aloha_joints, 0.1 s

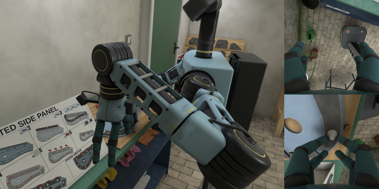R joints 39 39 -61 120 -125 86 83, 380 -67 874, 7 25 -97, -96 27 0, 22, tips 18 -17 131, 19 21 131, -19 16 131, -19 -16 131. L joints 104 107 -74 130 -73 115 -64, 272 410 1123, 0 0 -100, 0 -100 0, 112, tips 19 66 131, 19 -66 131, -19 -66 131, -19 66 131. Torso joints 725. Base. Camera 118 825 1444, 19 -90 -38, -97 -22 5
[1.816, 1.869, -1.283, 2.274, -1.271, 2.011, -1.108, 1.00, 0.019, 0.066, 0.131, 0.019, -0.066, 0.131, -0.019, -0.066, 0.131, -0.019, 0.066, 0.131, 0.679, 0.688, -1.061, 2.098, -2.175, 1.504, 1.441, 0.20, 0.018, -0.017, 0.131, 0.019, 0.021, 0.131, -0.019, 0.016, 0.131, -0.019, -0.016, 0.131, 0.725, 0.000, 0.000, 0.000]

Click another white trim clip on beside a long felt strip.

[1.816, 1.869, -1.284, 2.275, -1.272, 2.010, -1.108, 1.00, 0.019, 0.066, 0.131, 0.019, -0.066, 0.131, -0.019, -0.066, 0.131, -0.019, 0.066, 0.131, 0.730, 0.705, -1.005, 2.162, -2.091, 1.587, 1.468, 0.18, 0.018, -0.018, 0.131, 0.019, 0.018, 0.131, -0.019, 0.018, 0.131, -0.019, -0.017, 0.131, 0.725, 0.000, 0.000, 0.000]
